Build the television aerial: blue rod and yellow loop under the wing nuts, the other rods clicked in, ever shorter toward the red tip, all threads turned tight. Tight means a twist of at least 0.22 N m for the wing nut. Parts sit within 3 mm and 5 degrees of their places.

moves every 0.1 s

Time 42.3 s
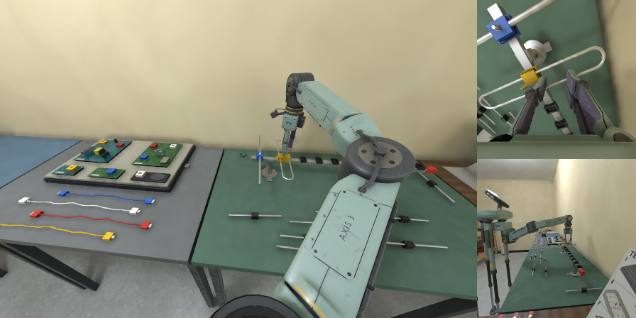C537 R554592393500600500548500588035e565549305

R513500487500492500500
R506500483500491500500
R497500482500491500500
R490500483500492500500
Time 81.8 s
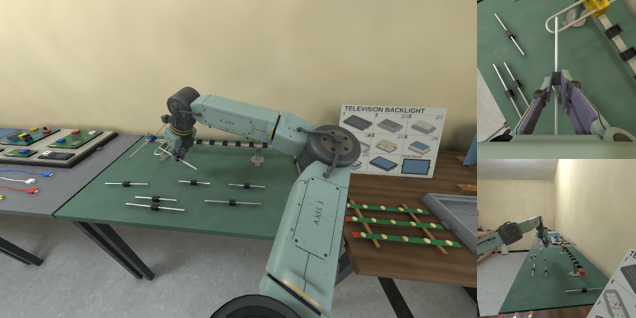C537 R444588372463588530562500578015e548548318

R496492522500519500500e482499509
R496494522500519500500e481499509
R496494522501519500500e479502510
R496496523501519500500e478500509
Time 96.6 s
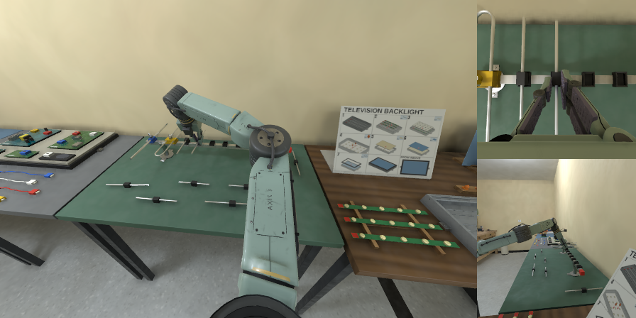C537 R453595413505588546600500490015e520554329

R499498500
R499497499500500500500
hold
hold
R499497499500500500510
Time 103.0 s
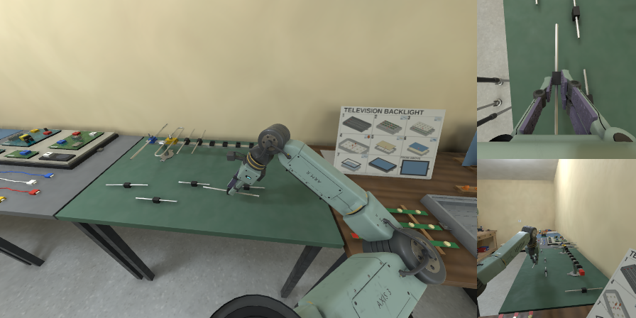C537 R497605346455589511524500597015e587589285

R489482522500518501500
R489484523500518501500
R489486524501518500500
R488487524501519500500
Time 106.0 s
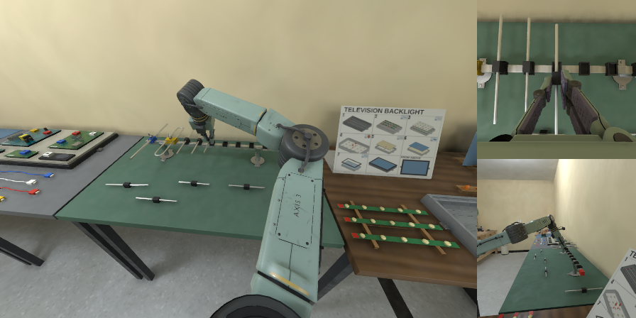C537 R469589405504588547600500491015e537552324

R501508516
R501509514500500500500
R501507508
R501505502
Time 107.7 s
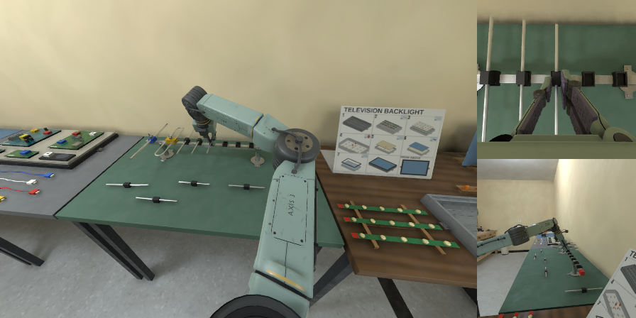C537 R469595412505588547600500491015e535555326

R499498500
R499497499
hold
hold
R499497499500500501510
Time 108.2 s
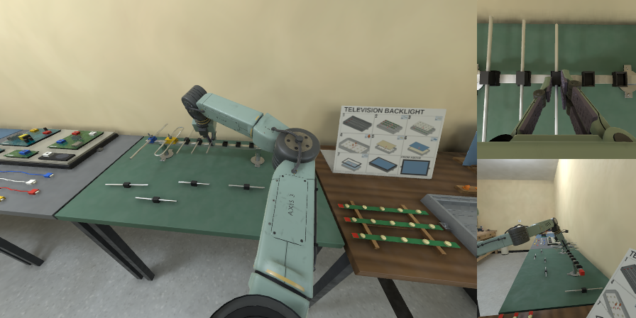C537 R469595411505589546600500491015e535555325

hold
R500498499500500500500
hold
R502494500500500500506
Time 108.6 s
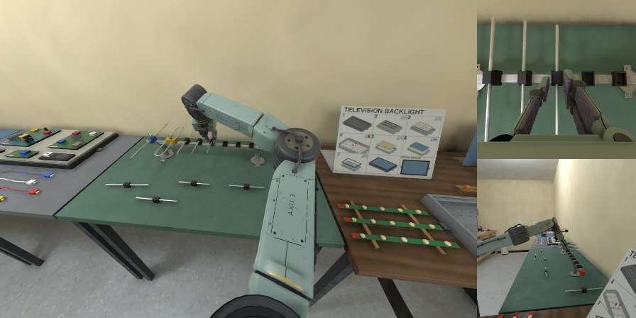C537 R469594411504588546600500491025e535554325

R505480500
R517471498
R533471496
R545477495
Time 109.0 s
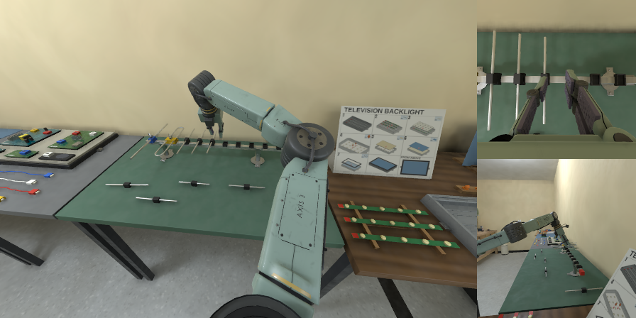C537 R479583410504588547600500491031e539550322

R550481495
R551485494500500500500
R551488494e531500481
R551490495e530503480
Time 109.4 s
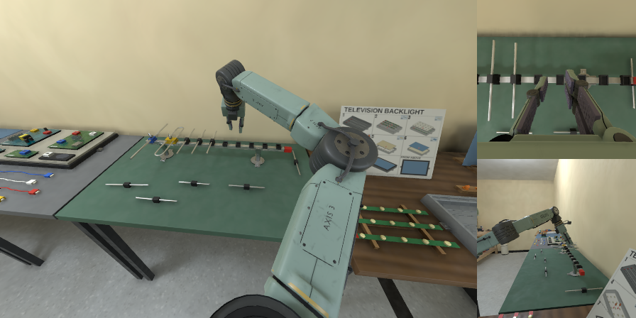C537 R499577408504588547600501491031e554548314

R552492495500500499500e528503480
R552493494501500499500
R552494494
R553495494
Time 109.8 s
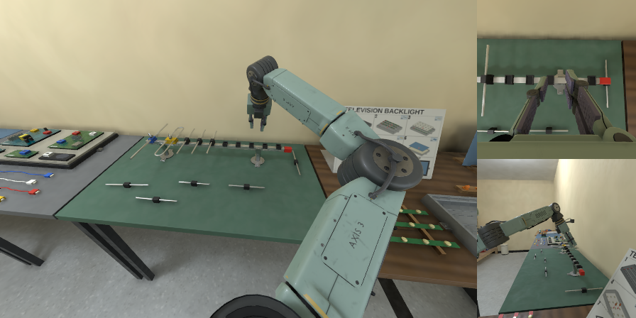C537 R525573405504588548600500491031e566550305

R553496494
R553497494
R552498494
R553500495501500500500
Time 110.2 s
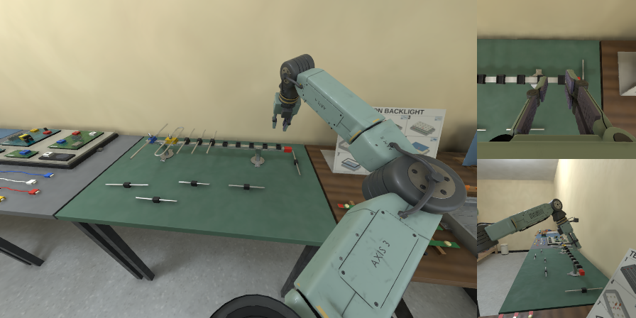C537 R545572403504588548600500491031e575552296

R552501495
R553503494
R552507494
R541519495
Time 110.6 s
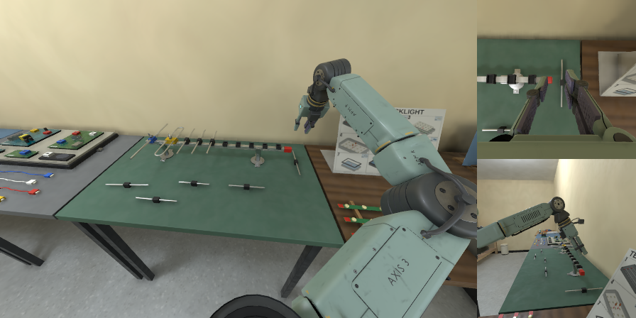C537 R568573401504587549600500491031e581555289

R526535497e513524489
R512548499
R503553500
R500551500
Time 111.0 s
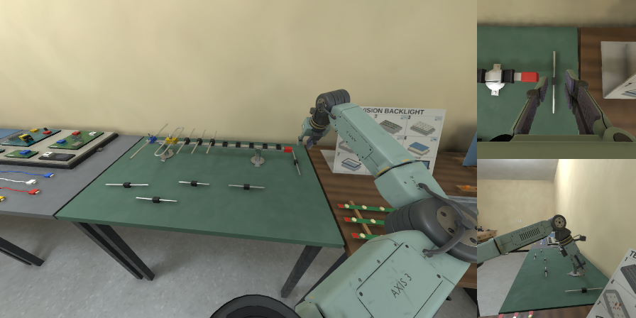C537 R575592400504587549600500491031e586566285

R499546500
R500534500
R500516500
hold
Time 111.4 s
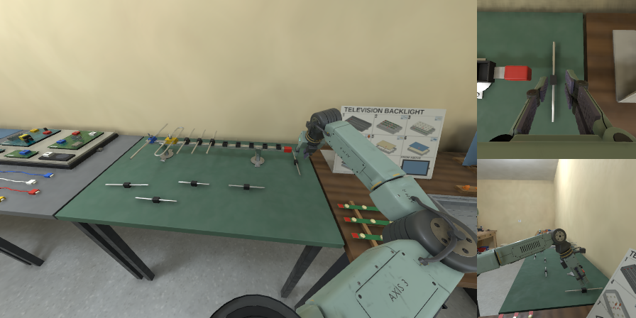C537 R575607400504587549600500491031e588573283

R500500499
hold
hold
hold
R497513501500501500496
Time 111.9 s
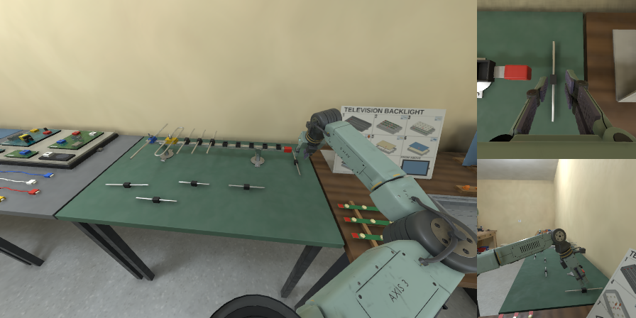C537 R575607400504587549600500491031e588574283

R494526502
R495528502
R498521501
R499512500
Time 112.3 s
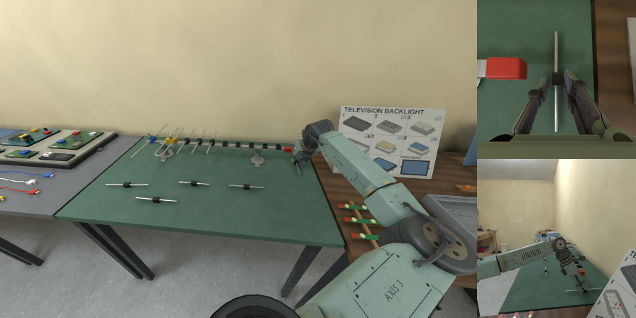C537 R573617400505587549600500490027e588578283

hold
hold
hold
R500500500500500500473
hold
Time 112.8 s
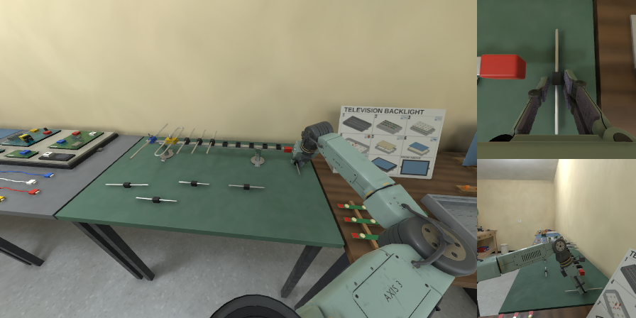C537 R573618400505587549600500490026e588579283

hold
hold
hold
hold
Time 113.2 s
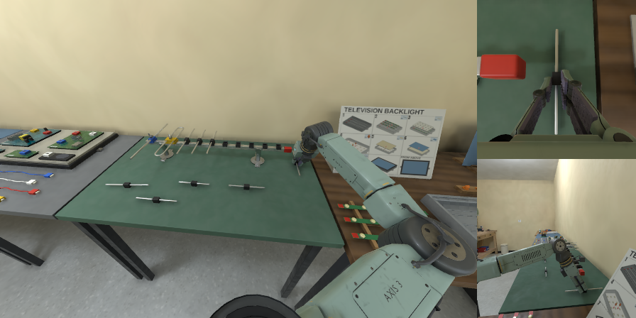C537 R573618400505587549600500490016e588579283

hold
hold
R500491500
R500475500
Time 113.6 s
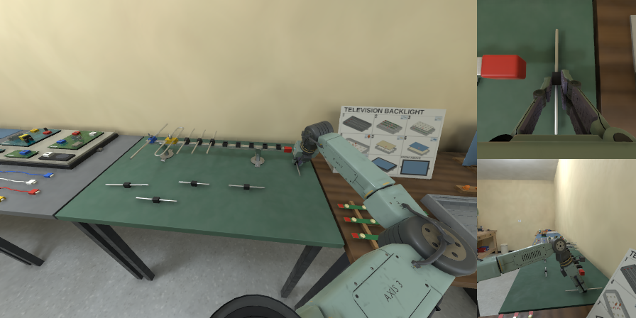C537 R573617400505587549600500490015e588578283

R500460500
R500452500
R493452501
R480459501
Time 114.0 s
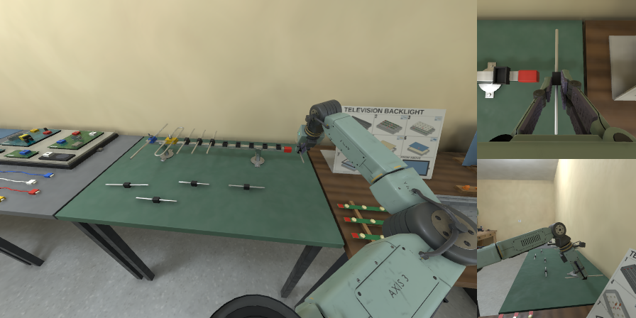C537 R572598400504587549600500490015e586568285

R466468501
R457478501
R452484502e489490514
R450488502
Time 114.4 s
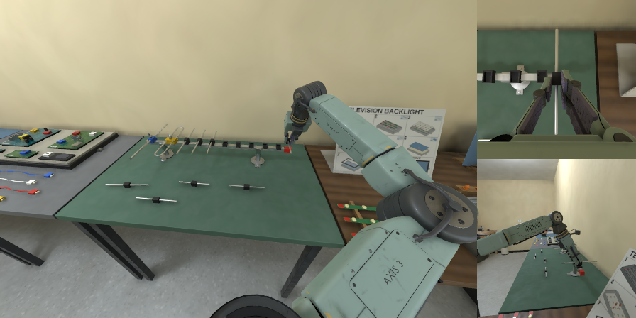C537 R555587401505587549599500490015e582561290

R449491502
R450493502
R449494502
R449495502
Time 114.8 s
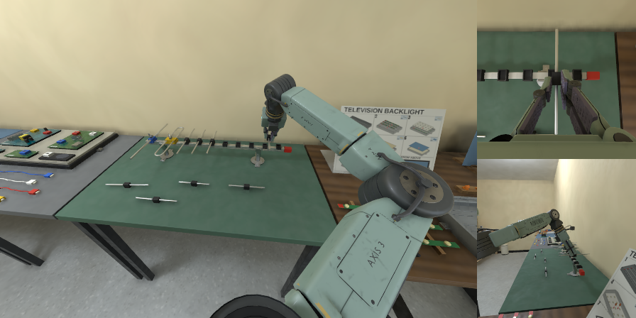C537 R532583402505587549599500490015e575556298

R449497502
R450499502
R449499502
R448500502
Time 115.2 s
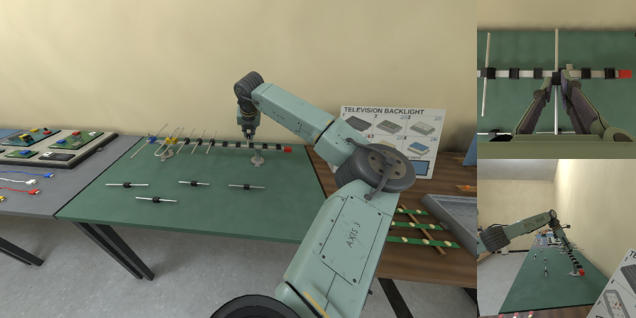C537 R510582402505587549599500490015e565552307

R450503502
R450507502501499500500
R457511501
R469516501e484508514
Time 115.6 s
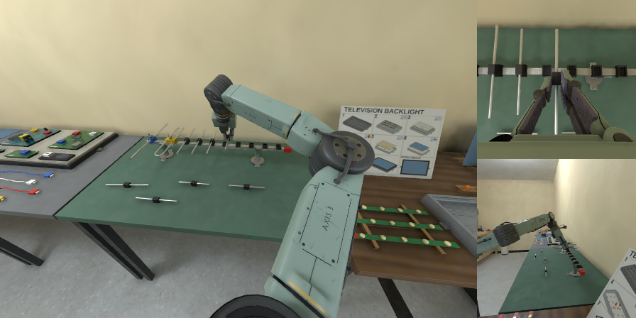C537 R489585403505587549600499491015e553551315

R484515501
hold
R499501499
hold
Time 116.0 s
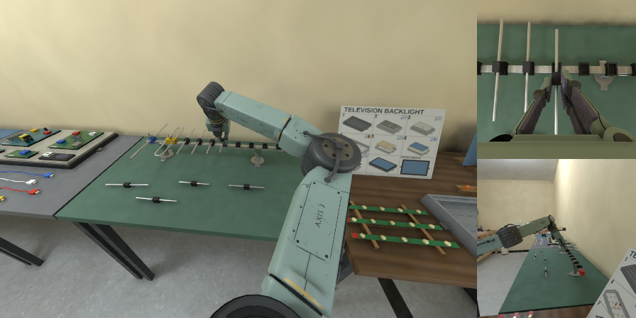C537 R485589403505587550600500491015e551553318

R500500500
hold
hold
hold
R501502508
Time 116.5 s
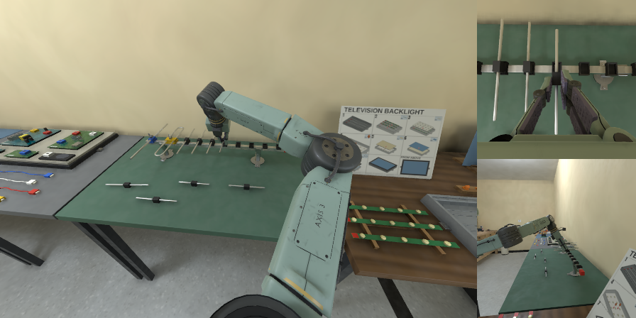C537 R485589403505587549600500491015e551553318

R502505515
R502508516
R502509514500501500500
R501507508
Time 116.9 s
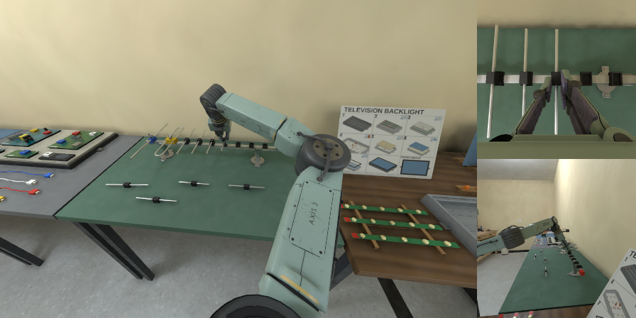C537 R485593410505587549599500490015e548555320

R500505503500500500500
R500504500
R500505500
R500507500
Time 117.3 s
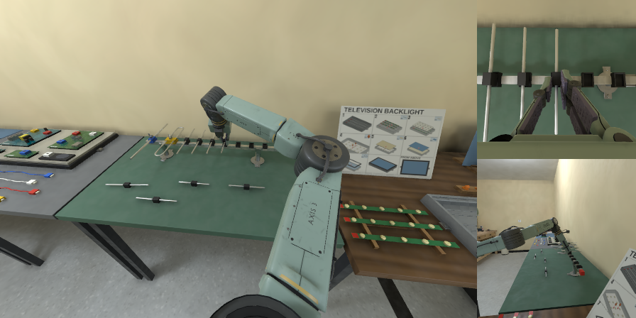C537 R485594410505587549600500490015e548556320

R500510501
R500514503498500500500
R500514504
R500516504
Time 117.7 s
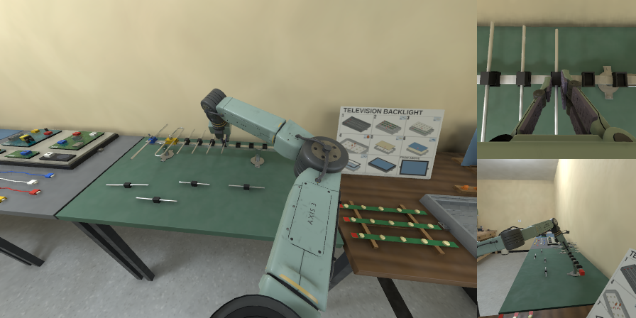C537 R485596411505587549600500490015e548558321

R500517504
hold
R500516504
R500511503
R500506502
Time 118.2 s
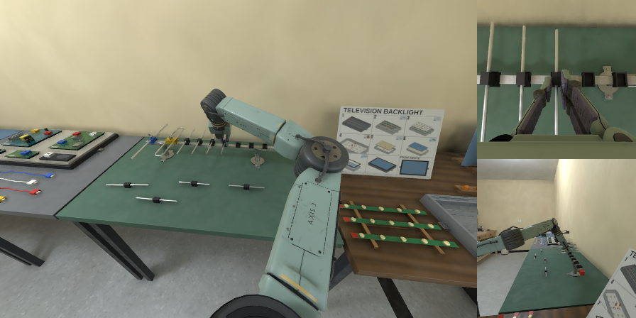C537 R485595411505587550600500490015e548557321

R500501500499500500500
R500498500500500500500
R500497500
hold
hold
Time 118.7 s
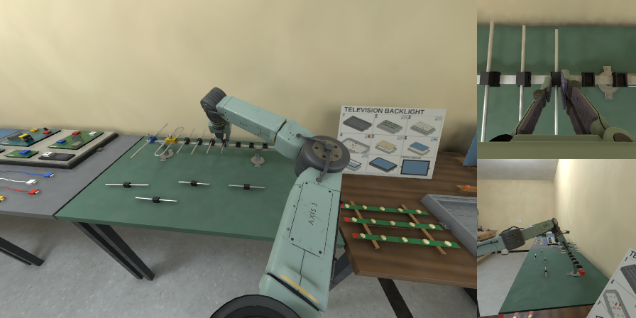C537 R485595410505587549600500490015e549557320

R500497500500500500510
hold
hold
hold
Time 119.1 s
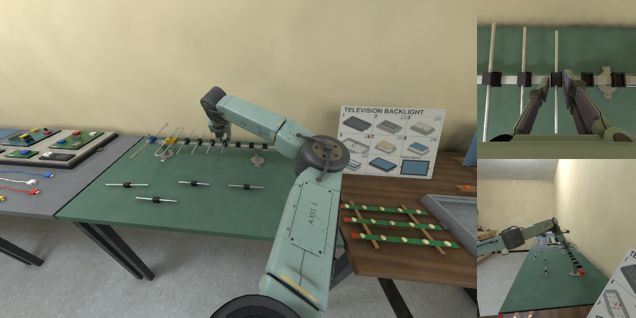C537 R485594410505587549600500490025e548556320

R497495498500499500513
R492484496
R483479492500495500500
R472485487500488500500
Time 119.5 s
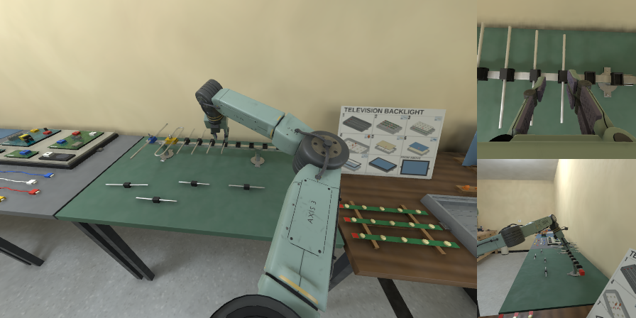C537 R480588407502587549600500496038e547554320

R464492484500483500500
R463495483500482500500
R464498483499482500500
R465499484499482500500
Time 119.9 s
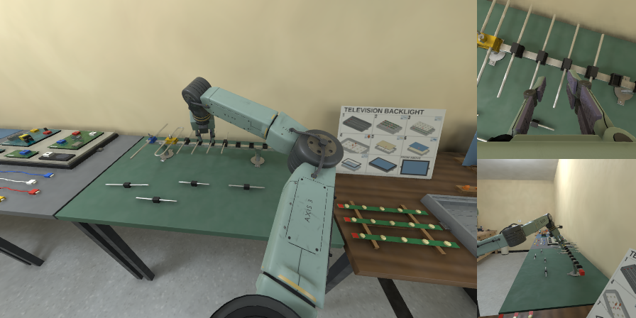C537 R464586400489587548597500523038e544554321

R464500484499482500500
R465501484500483500500
R465502484500482501500
R465502484499482500500
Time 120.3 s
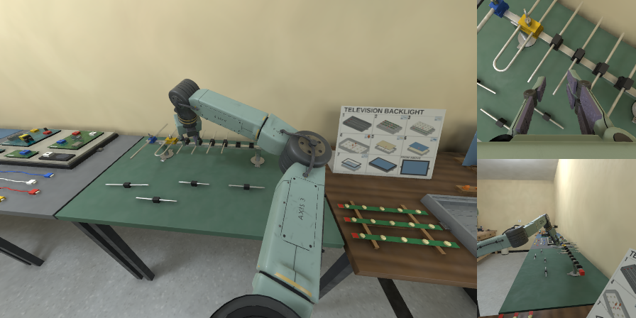C537 R449586393477587543587500548038e540556324

R465502484499483500500
R464503483500482500500
R465504483500482500500
R466504484500482500500
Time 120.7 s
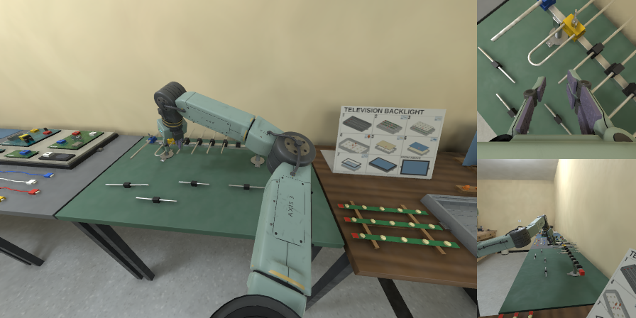C537 R435588386468588536574500568038e533558327

R466505484500482500500
R464506483499482500500
R465506484499483500500
R465506484500482500500
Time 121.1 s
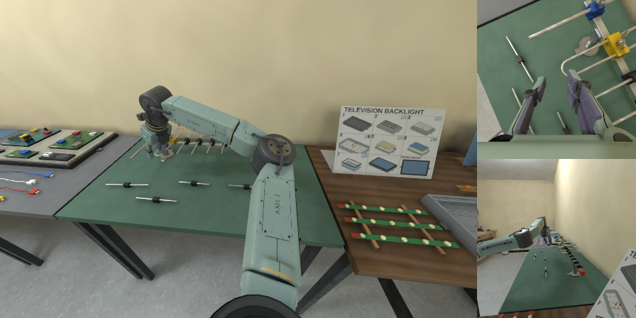C537 R418590378459588524550500587038e524561330

R467507484500482501500
R467508484500482501500e476513506
R466509484500482500500e473513505
R466511484500483500500
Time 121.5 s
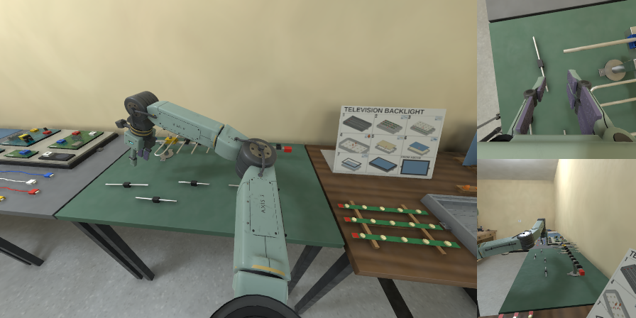C537 R403594371454588511524500597038e513566333

R467514484500483500500
R468517484500482500500
R473522486500486500500
R482526491500492500500
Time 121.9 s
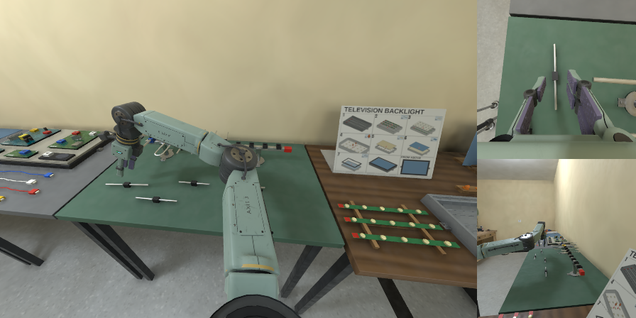C537 R390602365453588501502500600038e501571334

R491522496500496500500
R497510499
hold
hold
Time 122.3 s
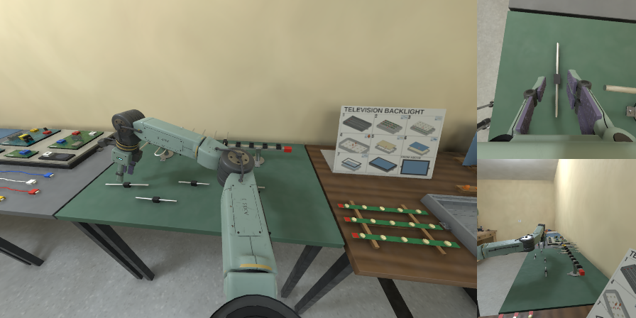C537 R389606364453588500499500600038e500574334

hold
hold
R499513500500501500489
R498526500
R498528501500501500500
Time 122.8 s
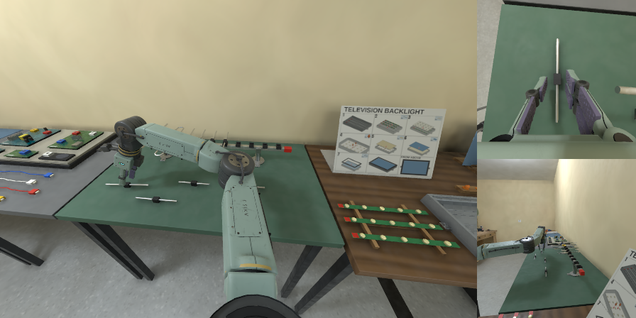C537 R388613364453588500500500600030e500576334

R500522501
R500512500
hold
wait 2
R500500500500500500473
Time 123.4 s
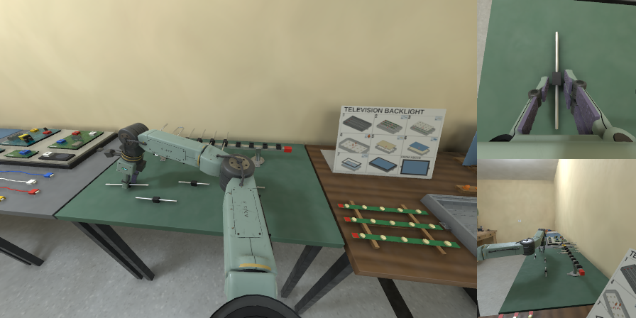C537 R388618364453588500501500600027e501579334

hold
hold
hold
hold
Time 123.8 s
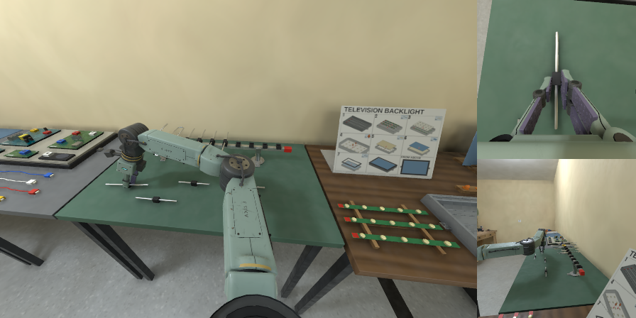C537 R388618364453588500501500600016e501579334

hold
hold
hold
R501493498
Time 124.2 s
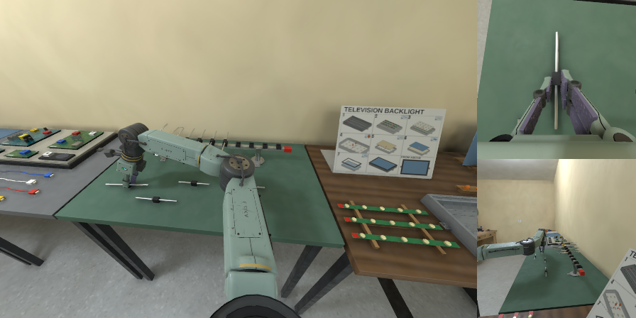C537 R388618364453588500501500600015e501579334

R502480495500501500500
R509470493500505500500
R522466492500511500500
R532469495500515500500
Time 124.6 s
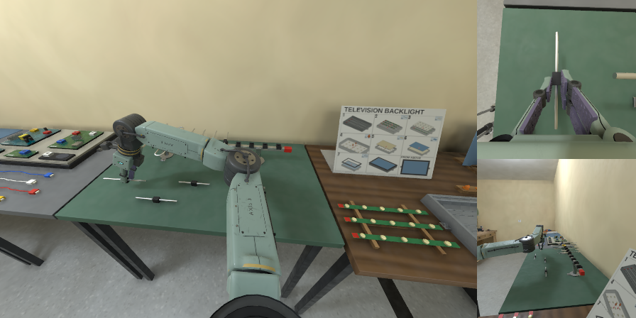C537 R391609362453588503507500600015e506573334

R537474500500516500500
R541479505499517500500e536487495
R542483507499518500500e534490494
R543485509499518499500
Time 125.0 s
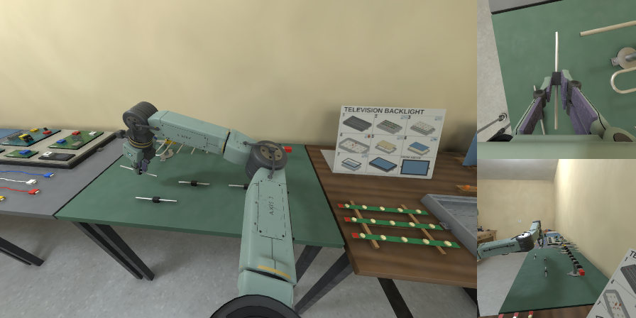C537 R410597363456588517535500594015e522566332

R542486510500518499500
R543487511500518500500
R543489512500518500500
R543490513500518500500
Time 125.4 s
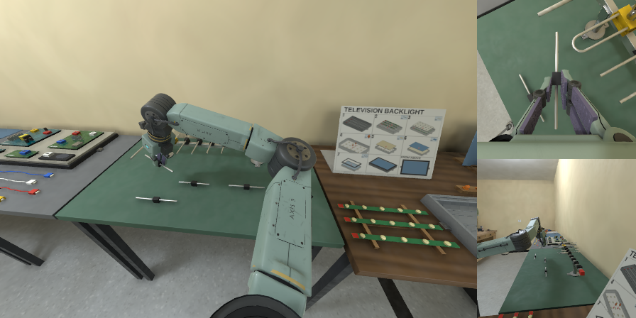C537 R429591368462588528559500581015e536561327

R543491513500518499500
R543491514499517499500
R544492515499518500500
R544493516500518500500
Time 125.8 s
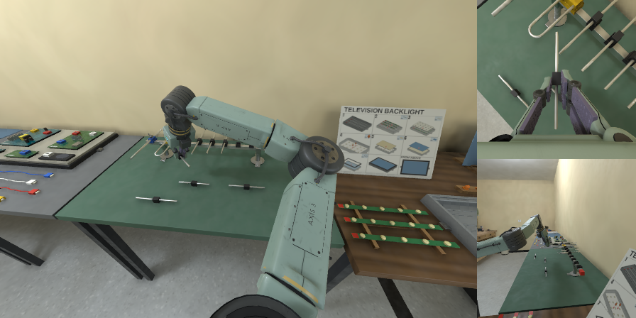C537 R448587374471588537579501562015e548557321

R542494516500518499500e518495488
R542494516500518499500
R543495517500518500500
R542496517500517500500
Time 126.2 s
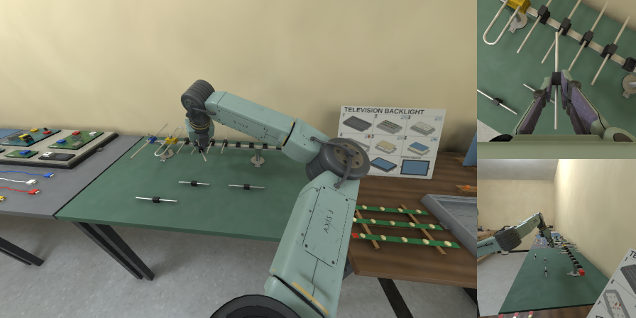C537 R467585381482588543592500538015e556555315

R542498518500518499500
R542499519500518499500
R541499520500518500500
R541501523500518500500
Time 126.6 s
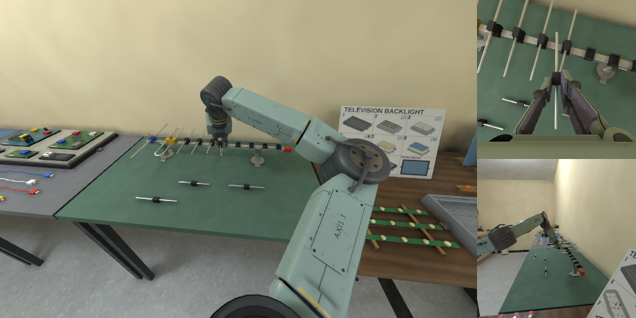C537 R485584389494589546599500512015e561553311

R540504525501517499500
R534508525501514499500
R522513522500508500500
R511512516500504500500
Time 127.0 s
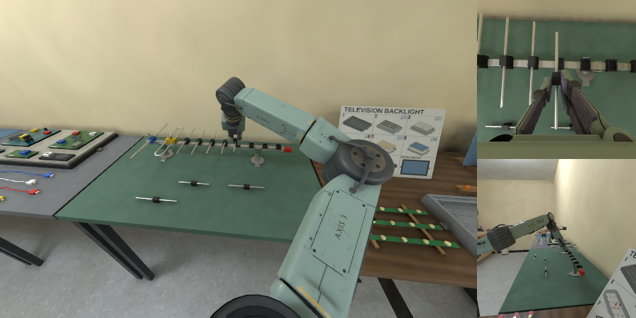C537 R500587400504589546600500492015e561554311

R504507508
R500501501
hold
hold
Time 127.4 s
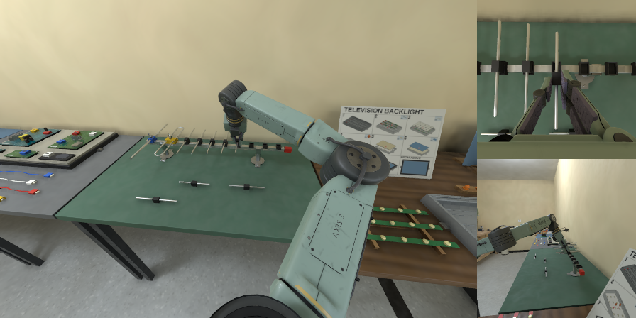C537 R501589402504588547600500491015e561555311

hold
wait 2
R500502507
R501505514
R501508516
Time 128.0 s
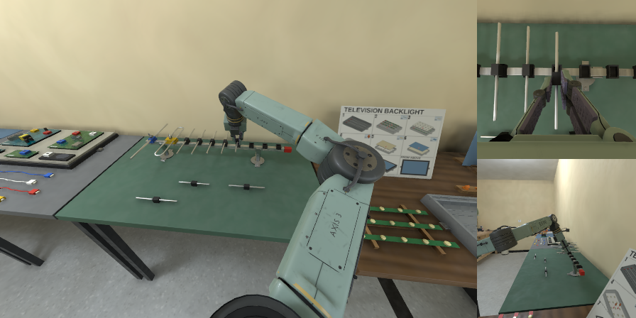C537 R501590404504588546600500491015e559555313

R502508514
R501507508
R501506503
R500505500
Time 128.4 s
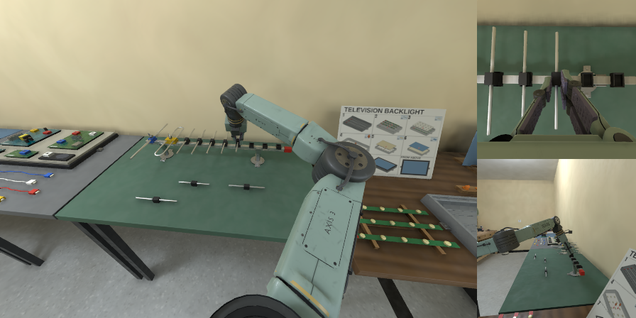C537 R501593409504588546600500491015e558557314

R500505500
R500507500
R500510501
R500514502
